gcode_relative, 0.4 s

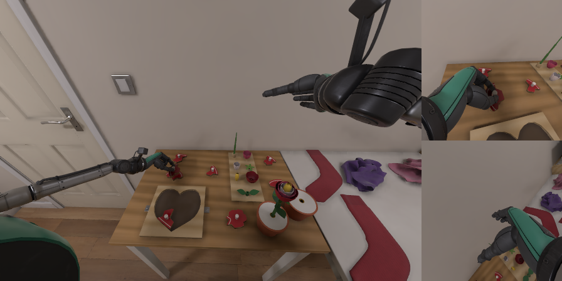R 517 -64 456, 63 67 -39, 71 -70 -6, 96, tips 15 -12 123, 21 106 124, 4 106 125, -13 107 122, -28 104 102. L 501 323 75, 21 -66 -73, -95 -30 1, 3, tips 15 -33 125, 16 -58 125, 7 -44 67, -10 -42 59, -22 -41 53. Camera 113 23 580, 76 21 -61, 26 -97 -2

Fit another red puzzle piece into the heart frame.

T1 G91 G1 X0.0 Y-0.1 Z0.0
T2 G91 G1 X-11.9 Y-20.3 Z0.1 A-0.2 B-0.3 C-15.8 S0.2
